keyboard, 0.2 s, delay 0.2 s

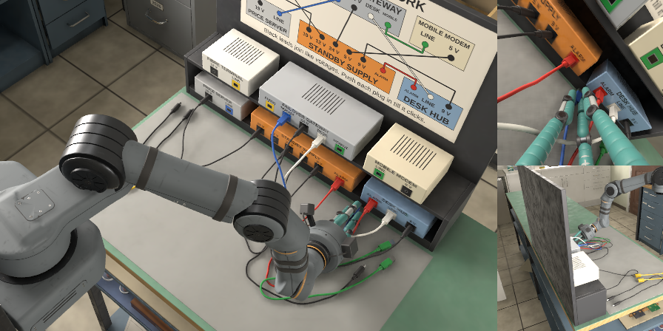R 290 1237 809, 53 34 77, 20 -94 28, 16. Base. Camera 1257, 3 80 60, 100 -4 0

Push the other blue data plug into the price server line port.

> a9 r19 s12 x16
